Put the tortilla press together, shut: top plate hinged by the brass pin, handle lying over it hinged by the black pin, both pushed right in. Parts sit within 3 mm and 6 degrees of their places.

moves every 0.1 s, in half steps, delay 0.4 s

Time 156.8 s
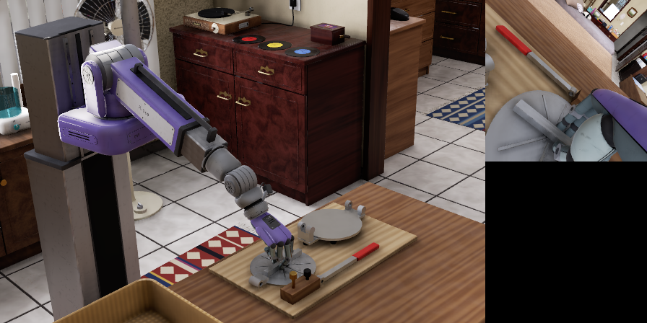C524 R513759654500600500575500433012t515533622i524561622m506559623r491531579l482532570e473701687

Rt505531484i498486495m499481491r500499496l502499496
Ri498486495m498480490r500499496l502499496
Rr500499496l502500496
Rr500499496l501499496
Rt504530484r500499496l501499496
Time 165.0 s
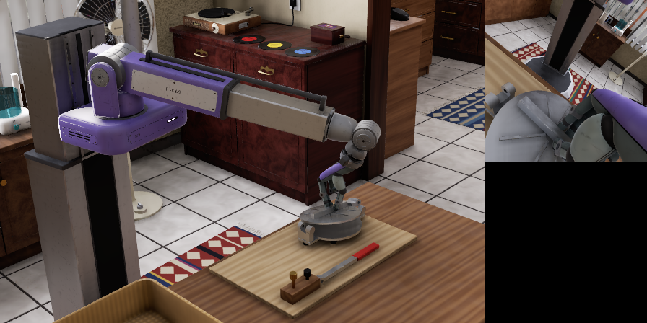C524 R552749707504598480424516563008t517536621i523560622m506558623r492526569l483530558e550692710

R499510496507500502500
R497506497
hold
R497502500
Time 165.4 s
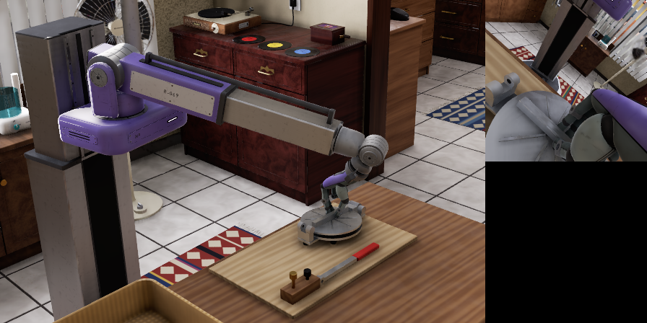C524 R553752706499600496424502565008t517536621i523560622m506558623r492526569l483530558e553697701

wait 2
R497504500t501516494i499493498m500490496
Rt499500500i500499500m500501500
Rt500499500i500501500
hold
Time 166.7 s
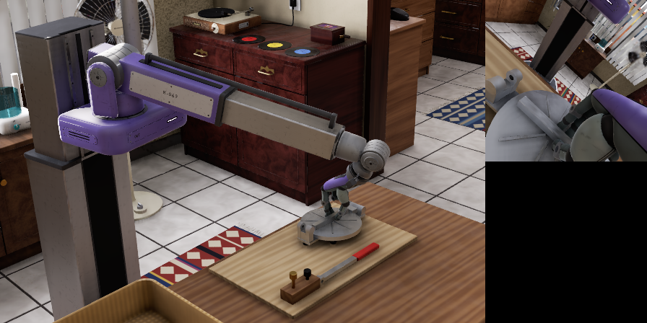C524 R553754705498600499424499565012t517534621i524563622m506560623r492526569l483530558e554699700

R497494500495500494500t498497501i500502500m501505501r500505509l499502511
R497486500491502492500t498502500i500502500m501502500l499503512
R494474499488506489500t500510497i500498499m500496498r500504504l499502508
R492464494488512489500t501518494i499492499m500490497r500500497l500500499
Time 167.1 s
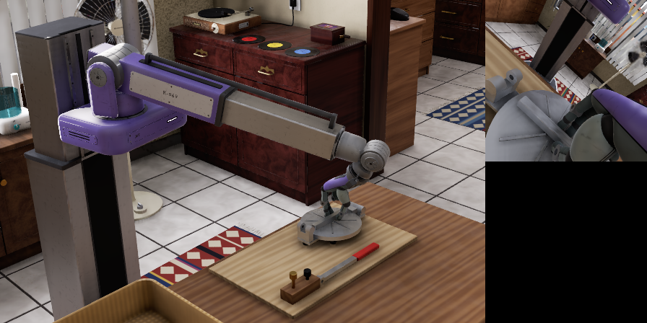C524 R553754705498600499424499565017t517531621i524565622m505562622r492526569l483530558e554699700

R490458488491520492500t500498501i500503501m500501501r500501501l500500502
R489458480495528497500t499494503i500505501m500504502l500501503
R489462478497534500500t499490504i501504501m500506502l500501502
R490468475500534500500l500501502
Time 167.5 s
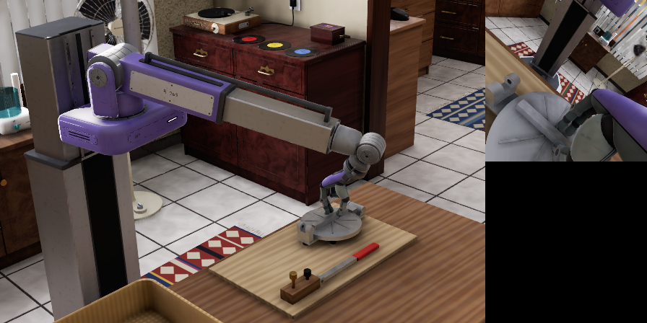C524 R552750705504600492426508567014t516535620i524564622m506562622r492531577l482532568e551695702

R490476475501532502500
R490482482501526502500t500499500i500499500l500500501
R493488488501520502500
R494494492500512500500
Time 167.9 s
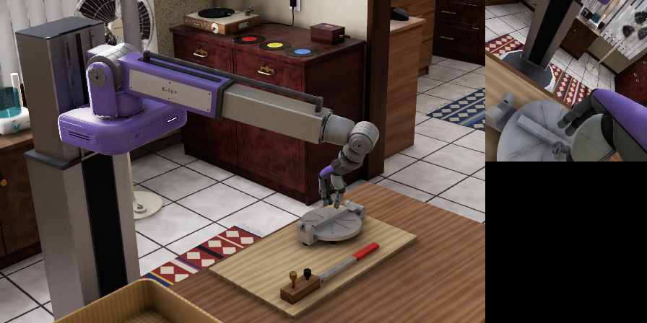C524 R551742701504599488441512580019t515532622i524566623m506565623r492532578l482532570e546687698

R496498495
hold
hold
hold
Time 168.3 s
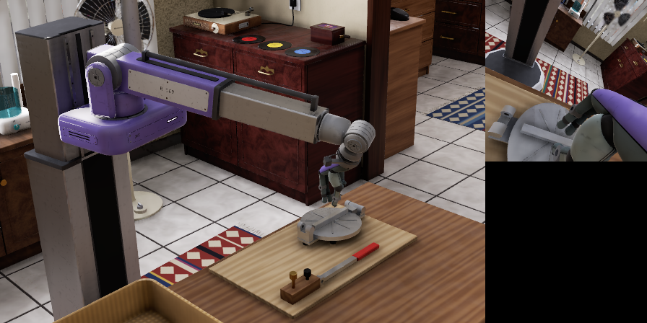C524 R549739698501599488455511589020t515531622i524565623m506565623r492532578l482532570e543684692

Rt500495501i500506501m500497498
Rt500484502i498519500m499489493
Rt500473502i496530498m499480480
Rt500467499i494530495m500479473
Rt500475498i495520495m501484476
Rt500485498i495510497m501492487
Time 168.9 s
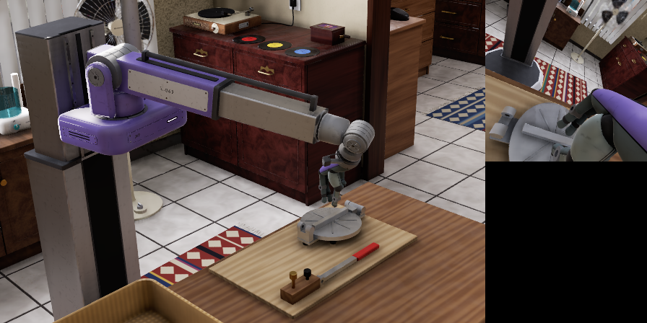C524 R549739697501599488456511589023t515528623i524569624m506563622r492532578l482532570e542683691

Rt500494499m501496492
Rm500498495
Rt500501499i500498500m500499496
R495500494501506502500t500505500i500495502
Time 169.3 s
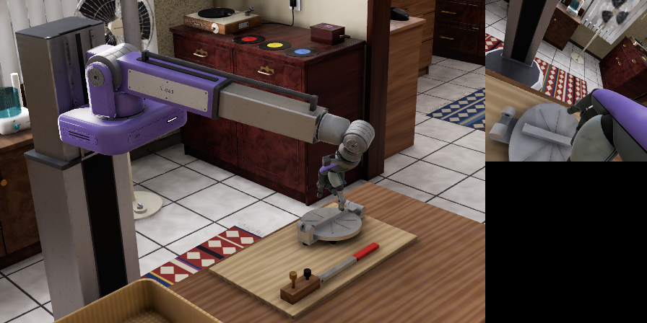C524 R549739697501599488456511589062t515494623i518602619m506539594r492532578l482532570e542683691

R494500487501512502500t500509500i500493502
R490500475503522503500t500510500i500492502
R485500466503530503500t500511500i500492502
R481500458505538503500t500510500i500494502
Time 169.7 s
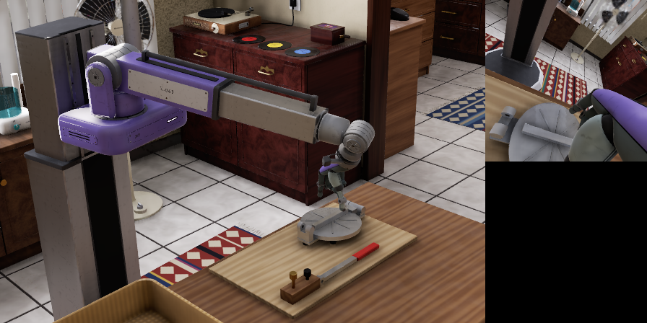C524 R549739697501599488456511589063t515491622i515602619m506536587r492532578l482532570e542683691

R482502456507540505500t500511500i500494501
R482502456507540505500t500509500i500493501
R483502457504540505500t500507500i500491501
R483500460503540503500t500505500i500490501
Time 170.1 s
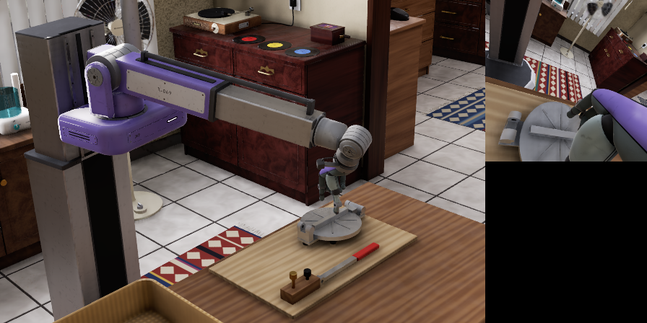C524 R547738692496599490472509595046t515503622i515593622m506536587r492532578l482532570e539684685

R482500463502540499500t500504500i499492500
R482500463499540496500t500504500i499496500
R482500466499542496500t500505500
R483500467501542494500t500499500i500497500
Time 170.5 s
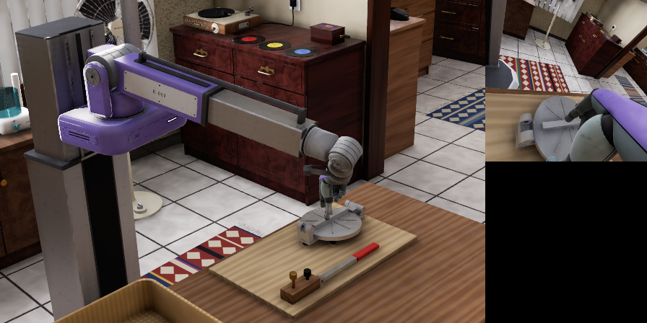C524 R544739683491599496499504600031t515514622i516583623m506536587r492532578l482532570e533685673

R482502466499540493500t500500499i500499500
R483502467499540493500t500501500i500499500
R483502467502540496500t500501500i500495500
R484502464505540496500t501508499i501488499m500499497r500499497l501500498
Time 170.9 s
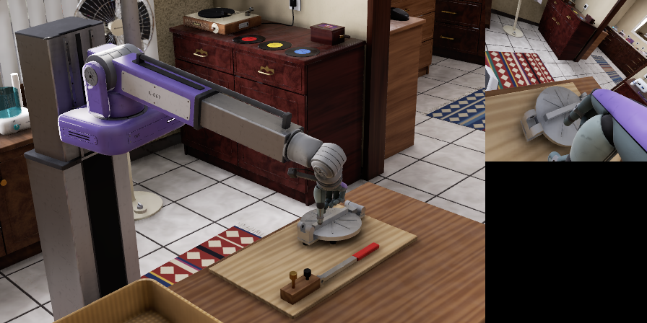C524 R541738676492600499528504596023t515519622i515578623m506536587r492532578l482532570e523685665

R484502464505540496500t500501500i500499500m500499500r500499500l500500501
R484500464507540496500i500504500m500500501l500500501
R484500464509540498500
R484502461513540500500
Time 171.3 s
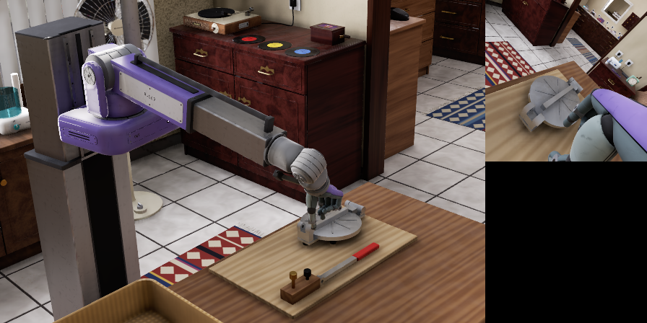C524 R539739671495600501551502586022t515519622i515575623m506536587r492532578l482532570e512685661

R482502463514538501500
R483502460516536500500
R483502460518536500500
R481504458520536502500
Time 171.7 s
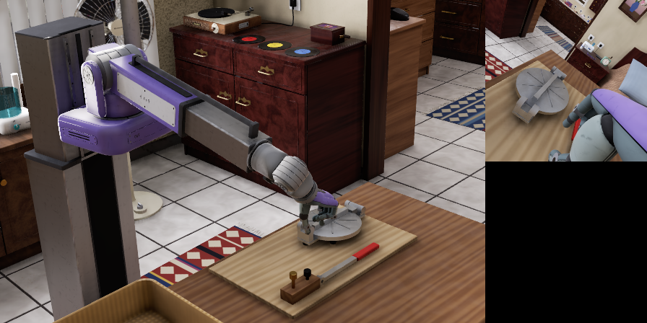C524 R535739662498600508575496566020t515521622i515574623m506536587r492531579l482532570e502686656

R481504458523534502500
R481504458525532503500
R481504458527530504500
R481504458528528503500
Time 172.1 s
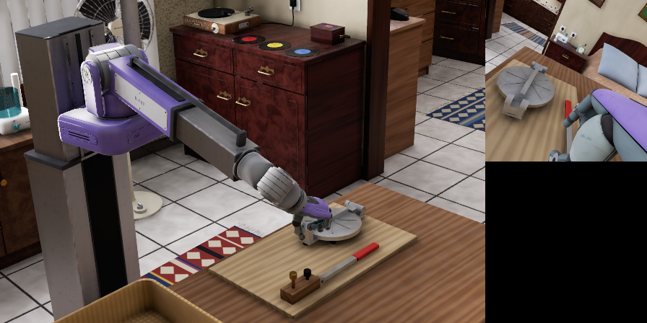C524 R533739655501598521589490544020t515520622i515574623m506536587r492531579l482532571e494689649

R480504457529528504500
R480506457532526505500
R480508457533522506500
R483508457535518505500
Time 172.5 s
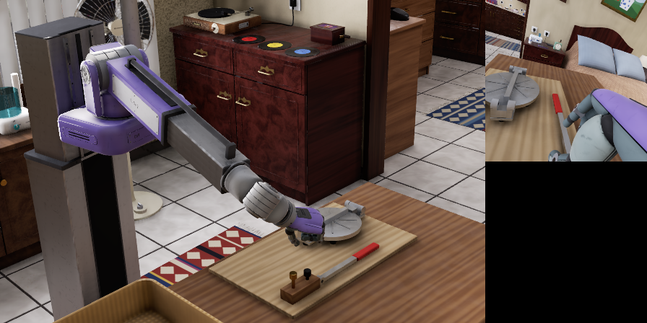C524 R529739647505593537597487521020t515520622i515574623m506536587r492531579l482532571e487693640

R483508457535518505500
R483510457535518505500
R481510458535518505500
R480510460534520503500
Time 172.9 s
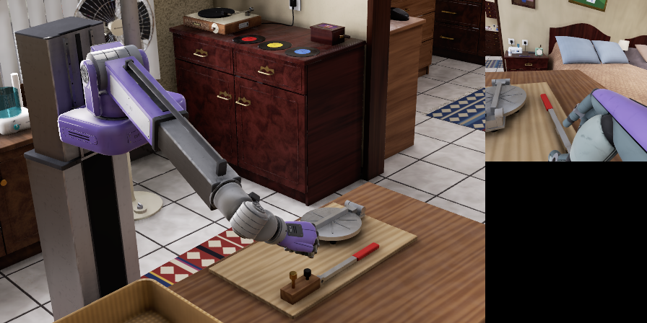C524 R526740639509582556599488501020t515520622i515574623m506536587r492531579l482532571e482698630

R480512460531524503500
R481516464527528501500
R481516467523528502500
R485512476517522502500
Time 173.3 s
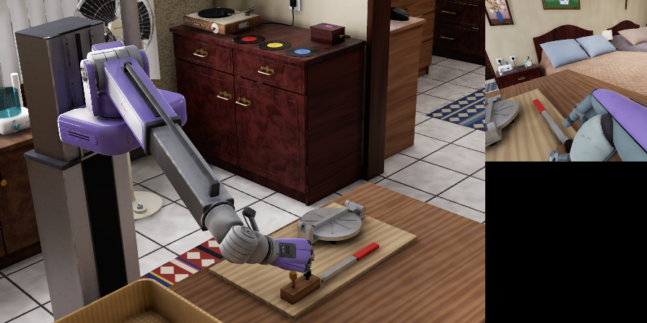C524 R523741631515567573599493486020t515520622i515574623m506536587r492531579l482532571e477706618

R490510485513514503500
hold
R499504498
hold
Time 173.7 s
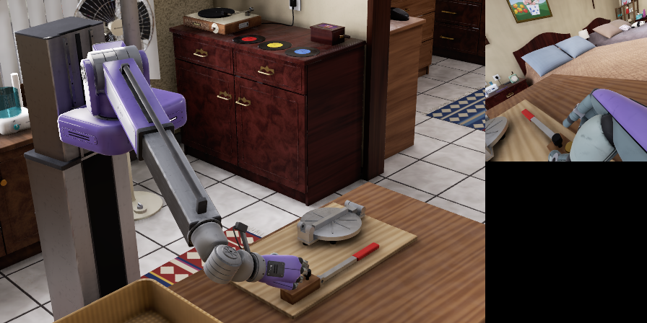C524 R520743623528553580595498468020t515520622i515574623m506536587r492531579l482532571e470713612

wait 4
R500500503
hold
hold
hold
R497506503499502498500t500504500i500496500
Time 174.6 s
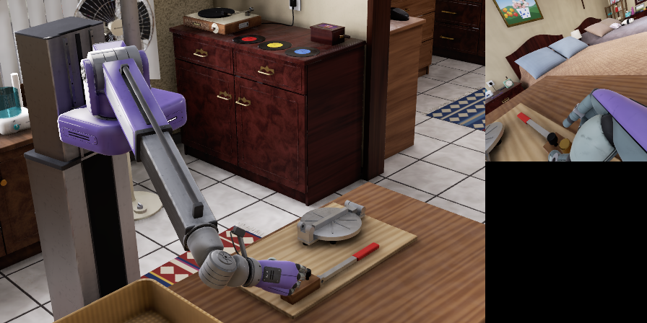C524 R519744622531550581593501464020t515520622i515574623m506536587r492531579l482532571e467715612

R497512503t500506500i500494500
R497518503i500494500
R498522501502502499500t500505500i500494500
R498520501t499504500i500494499
R498514501t499504500i500494499
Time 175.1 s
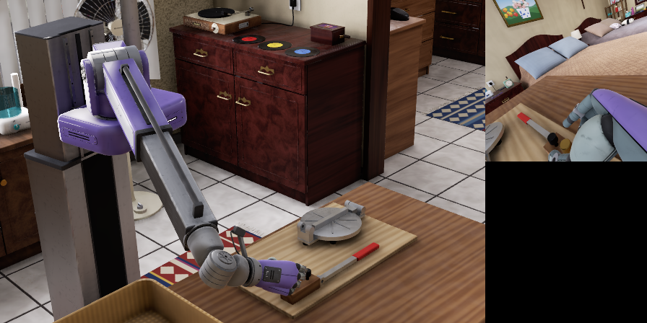C524 R519744622531550581593500464019t515521622i515574623m506536587r492531579l482532571e467716612

Rt500505500i500497500
Rt500505500i500501500
Rt500505500i500501500
Rt500505500i500497500
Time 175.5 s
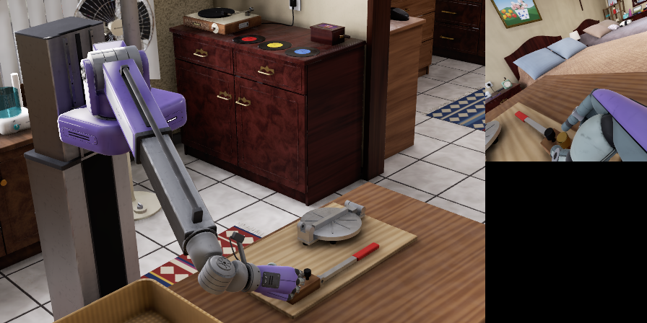C524 R519748622533549581593500462008t515528622i515565623m506536587r492531579l482532571e466719612

Rt500501499i500501500
Rt501505498i501496500m500500498r500500498l501500499
Rt501509496i501491498m500498496r500499496l501499496
Rt501508497m500498496l502499496
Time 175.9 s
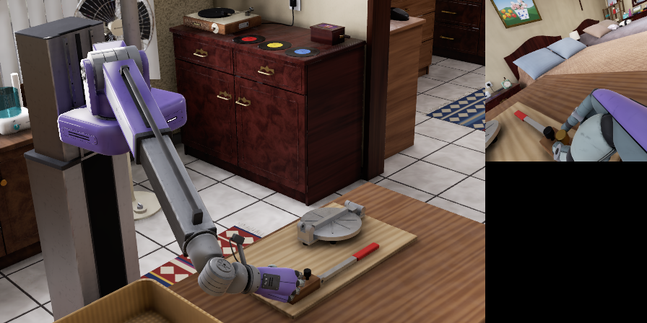C524 R519749622533549581593500462003t515533622i516564622m506536587r492531579l482532571e466720612

Rt500509497i501491498m500498496r500499496l502499496
Rm500498496r500499496l502500496
Rt501509497m500498496r500499496l501499496
Rm501499496r500499496l501499496
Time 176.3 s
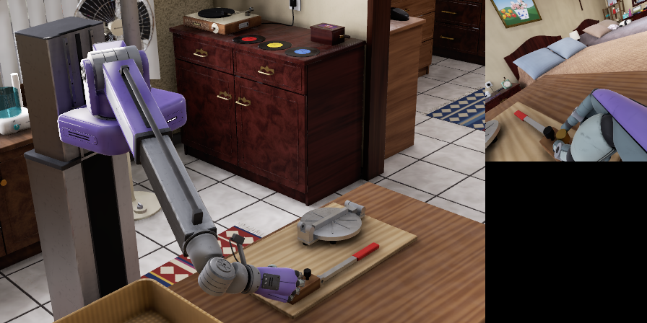C524 R519749622533549581593500462000t515534622i516563622m506536585r492531577l482532569e466720612

Rm501499496r500499496l500499496
R498496501m500499496r500499496
R498490501m500499496r500499496
R498476504497500500500m500499496r500499496l500501499
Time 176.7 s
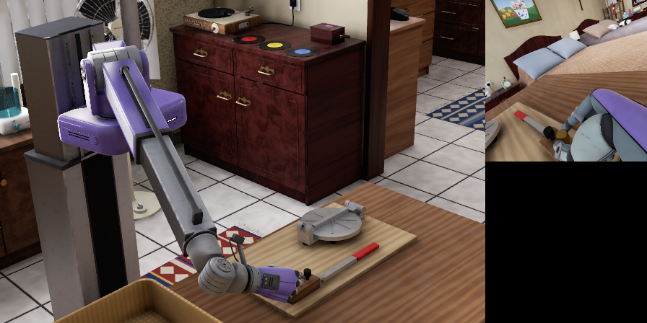C524 R519749622533549581593500462000t515534622i516563622m506533580r492530573l484531563e466720612

R499460506496498501500
R504440517490496500500m500500497r500500497l500501499
R509426534483492501500
R514422558474488500500
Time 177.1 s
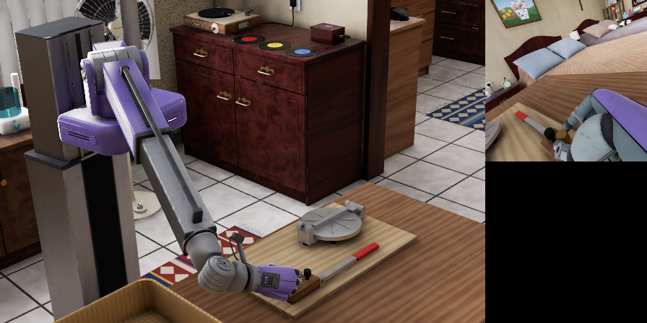C524 R519748622533549580593500462000t515535622i516563622m507532575r492528568l483530559e466719613

R519426580467484501500m500501498r500501498l501500500
R523440598464482501500
R527454609464480501500
R528470614463480499500
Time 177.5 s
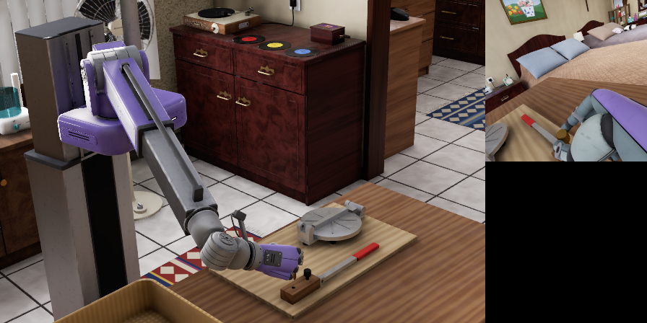C524 R520736627529557577594497466000t515535622i516563622m507532572r492528566l483531557e468708616

R530478615463480499500
R528488614465480498500
R527494612466478497500
R527500612465478495500
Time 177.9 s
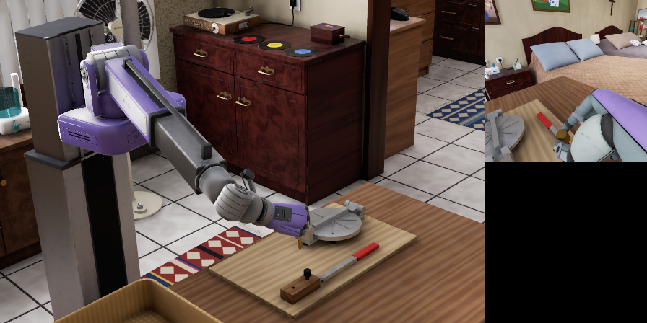C524 R525725646520574564597491479000t515535622i516563622m507533570r492529565l484531557e474690635

R527504609465478495500
R525510606465478495500
R525514606465478495500
R524516605467476494500
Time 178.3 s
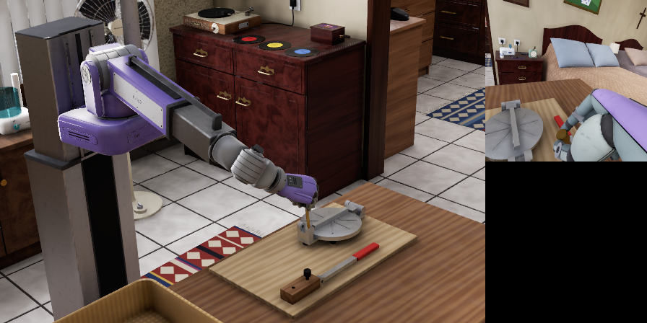C524 R531723668513588545599487497000t515535622i516563622m507533570r492529565l484531557e480682659

R524520602467476494500
R523524600467476494500
R523528600468478493500
R522530596468476490500
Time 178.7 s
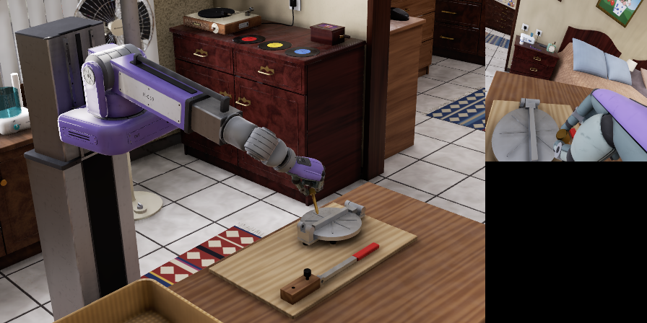C524 R536726689511597524598485515000t515535622i516563622m507533570r492529565l484531557e485679683

R522536593468476490500
R521540589467476491500
R520546587467476491500
R519552583468476490500
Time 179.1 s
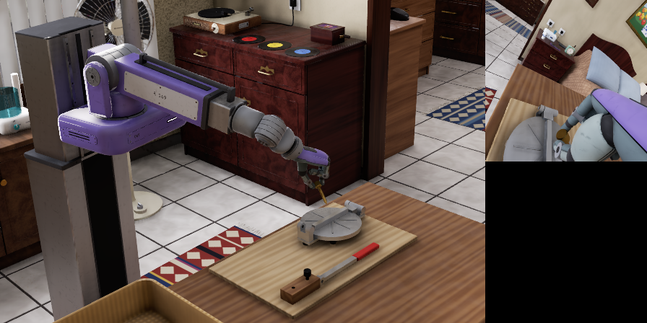C524 R541731708513599503593487534000t515535622i516563622m507533570r492529565l484531557e489680704

R518558576470476488500
R515566565470474488500
R513570554471476487500
R509564539476480489500
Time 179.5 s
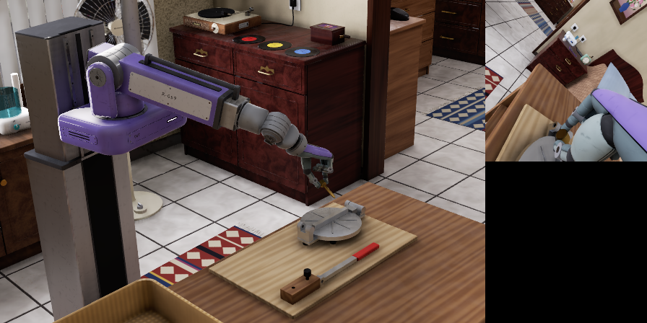C524 R546739725520596482585491552000t515535622i516563622m507533570r492529565l484531557e491686723

R506550526484486493500
R502530512492492496500
R500514503496496498500
hold
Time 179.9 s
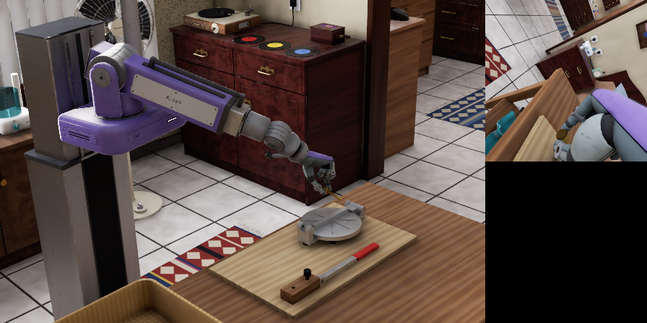C524 R550752738532589467575498567000t515535622i516563622m507533570r492529565l484531557e493696737

hold
Rt501508498i501491498r499500498
hold
hold
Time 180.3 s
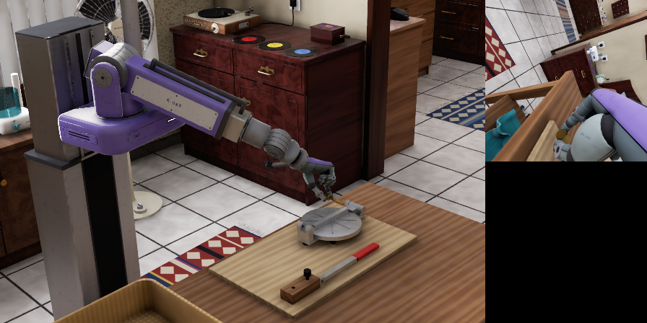C524 R551757740536586463571500571000t515535622i516563622m507533570r492529565l483531557e493703741

R497500497
hold
hold
hold
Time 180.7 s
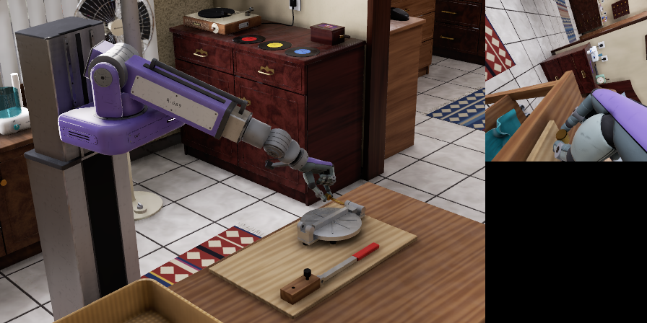C524 R551757740536586463571500571000t515534622i516562622m507533570r492528565l483531557e493703741

R500500500497502497500
R502498499495502494500
R503498497495502494500
R505498493496502495500
R508500491
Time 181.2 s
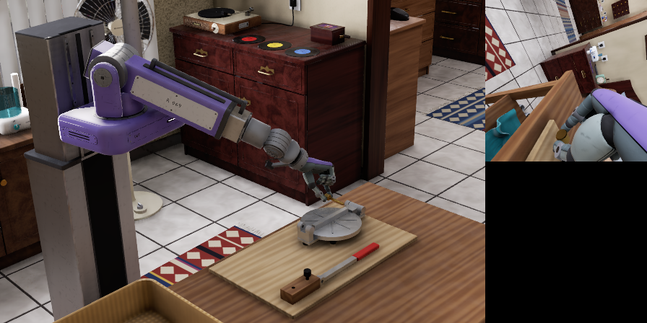C524 R551757739536586463571500570000t515534622i516562622m507533570r492528565l483531557e493703741

R510500487
R511500486
R513500484
R514502483
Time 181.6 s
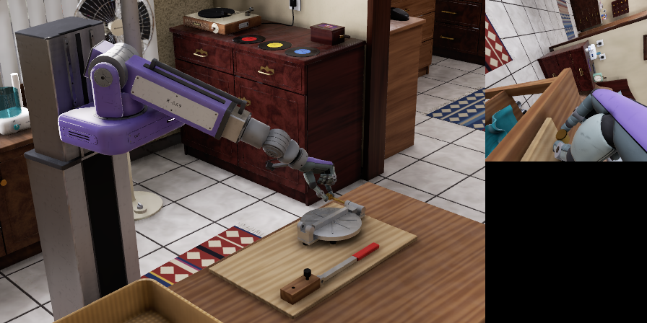C524 R552756739538583460572500569000t515534622i516562622m507533570r492528565l483531557e492703742

R516502482
R516500479
R516500479
R516500479
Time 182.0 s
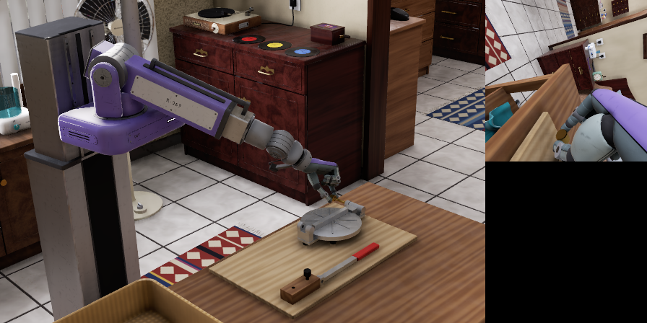C524 R555756736539583460572500569000t515534622i516562622m507533570r492528565l483531557e495703740

R518502480
R516500482
R511500486
R508500488
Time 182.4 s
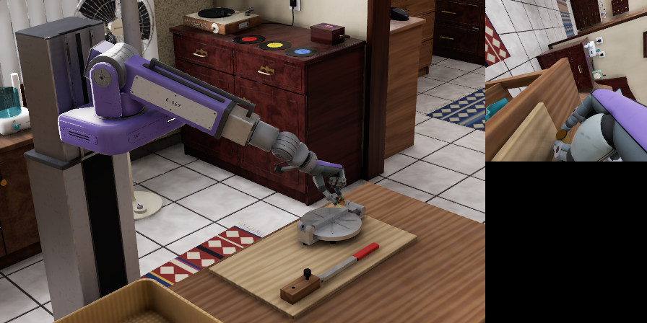C524 R558756732538583460572500569000t515534622i516562622m507533570r492528565l483531557e498704736

R506502492
R503500495
hold
hold
